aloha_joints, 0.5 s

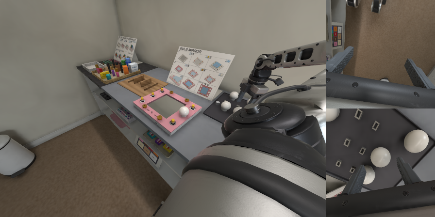R joints 49 126 -85 84 -61 66 89, 96 -682 90, 0 0 -100, -68 73 0, 66. L joints 146 48 -96 105 138 -113 65, 293 199 396, 0 0 -100, 0 100 0, 110. Torso joints 348. Base. Head -48 39. Camera 98 -63 432, 52 -57 -63, -74 -68 0
[2.548, 0.833, -1.677, 1.832, 2.403, -1.969, 1.140, 1.00, 0.850, 2.205, -1.478, 1.461, -1.066, 1.146, 1.557, 0.60, 0.348, 0.000, 0.000, 0.000, -0.830, 0.687]

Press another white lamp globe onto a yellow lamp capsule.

[2.550, 0.832, -1.676, 1.829, 2.404, -1.971, 1.139, 1.00, 0.887, 2.129, -1.609, 1.444, -1.079, 1.027, 1.561, 0.60, 0.347, 0.000, 0.000, 0.000, -0.829, 0.688]
